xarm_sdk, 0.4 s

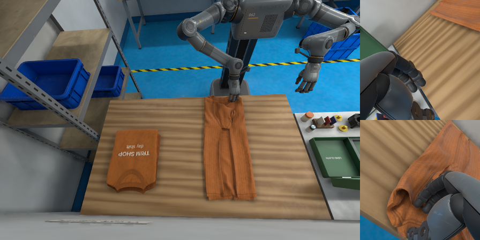R 454 -146 30, -8 -1 -100, 100 0 -8, 34, tips 17 22 123, 26 72 124, 6 72 124, -15 72 121. L 514 173 191, -1 -1 -100, -99 17 0, 40, tips 17 -18 123, 26 -75 124, 6 -75 124, -15 -75 121. Base. Camera 1134 -424 957, -48 -8 -87, -2 100 -8
right.set_servo_cartesian([453.8, -145.9, 29.6, -175.6, 0.4, 90.1])
right.set_gripper_position(302)
right.move_thumb(16.6, 21.7, 123.3)
right.move_index(25.8, 72.1, 124.5)
right.move_middle(5.6, 72.5, 124.2)
right.move_ring(-14.9, 72.5, 121.2)
left.set_servo_cartesian([513.8, 173.3, 190.7, 179.7, -0.5, -99.5])
left.set_gripper_position(354)
left.move_thumb(16.7, -18.4, 123.4)
left.move_index(26.1, -74.6, 124.4)
left.move_middle(5.6, -75.1, 124.4)
left.move_ring(-15.1, -75.3, 121.1)
base.move(0.0, 0.0, 0.0)

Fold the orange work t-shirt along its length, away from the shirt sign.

right.set_servo_cartesian([454.7, -148.3, 58.4, -176.3, 0.3, 90.0])
right.set_gripper_position(306)
right.move_thumb(16.7, 21.5, 123.3)
right.move_index(25.6, 72.4, 124.4)
right.move_ring(-14.6, 72.6, 121.1)
left.set_servo_cartesian([513.9, 173.2, 190.7, 179.7, -0.5, -99.5])
left.set_gripper_position(352)
left.move_thumb(16.8, -18.2, 123.5)
left.move_index(25.8, -74.5, 124.4)
left.move_middle(5.6, -75.5, 124.4)
left.move_ring(-14.9, -75.4, 121.1)
base.move(0.2, 0.0, 0.0)
